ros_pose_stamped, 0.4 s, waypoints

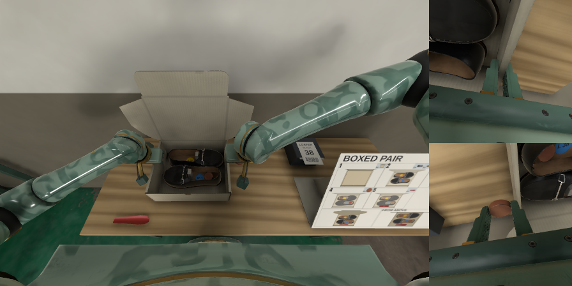R 390 -89 938, 34 -1 -94, 0 100 -1, 33. L 424 237 865, 33 0 -94, 0 100 0, 9. Base. Head 0 53. Camera 135 0 1377, 60 0 -80, 0 -100 0
right_pose: {position: {x: 0.3901, y: -0.0888, z: 0.9381}, orientation: {x: -0.002, y: 0.985, z: -0.004, w: 0.174}}
right_gripper: {position: 0.0335}
left_pose: {position: {x: 0.4237, y: 0.2367, z: 0.8650}, orientation: {x: 0.003, y: 0.986, z: 0.001, w: 0.166}}
left_gripper: {position: 0.0092}
base: {forward: 0.0000, left: 0.0000, turn_left: 0.000}
head: {pan: 0.000, tilt: 0.931}

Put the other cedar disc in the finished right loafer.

right_pose: {position: {x: 0.3751, y: -0.0738, z: 0.9431}, orientation: {x: -0.002, y: 0.985, z: -0.004, w: 0.172}}
right_gripper: {position: 0.0236}
left_pose: {position: {x: 0.3887, y: 0.1917, z: 0.8650}, orientation: {x: 0.027, y: 0.986, z: -0.004, w: 0.165}}
left_gripper: {position: 0.0063}
base: {forward: -0.0001, left: 0.0005, turn_left: 0.000}
